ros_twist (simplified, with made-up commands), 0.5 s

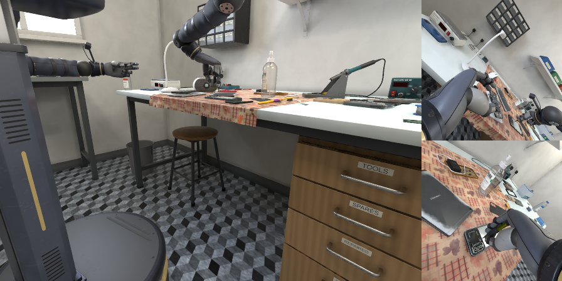R 550 -187 824, 7 -13 -99, 47 -87 15, 3, tips 16 37 124, 25 57 126, 6 52 124, -10 43 57, -22 42 52. L 471 229 904, 29 -96 0, -96 -29 0, 35, tips 15 -22 124, 24 -72 125, 6 -72 125, -10 -40 66, -22 -39 59. Base. Camera -283 -670 856, 82 49 -29, 52 -86 0

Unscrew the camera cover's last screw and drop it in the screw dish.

right_twist: {linear: {x: -0.002, y: 0.000, z: -0.007}, angular: {x: -0.02, y: 0.01, z: -0.17}}
right_gripper: {position: 0.000}
right_thumb: {thumb_x: -0.002, thumb_y: -0.001, thumb_z: 0.000}
right_index: {index_x: 0.001, index_y: 0.004, index_z: 0.001}
right_middle: {middle_x: 0.000, middle_y: 0.003, middle_z: 0.001}
right_ring: {ring_x: 0.000, ring_y: -0.002, ring_z: 0.006}
right_little: {little_x: 0.002, little_y: -0.002, little_z: 0.005}
left_twist: {linear: {x: 0.000, y: 0.000, z: 0.000}, angular: {x: 0.00, y: 0.00, z: 0.00}}
left_gripper: {position: 0.035}
left_thumb: {thumb_x: 0.000, thumb_y: 0.000, thumb_z: 0.000}
left_index: {index_x: 0.000, index_y: 0.000, index_z: 0.000}
left_middle: {middle_x: 0.000, middle_y: 0.000, middle_z: 0.000}
left_ring: {ring_x: 0.000, ring_y: 0.000, ring_z: 0.000}
left_little: {little_x: 0.000, little_y: 0.000, little_z: 0.000}
cmd_vel: {linear: {x: 0.000, y: 0.000}, angular: {z: 0.000}}
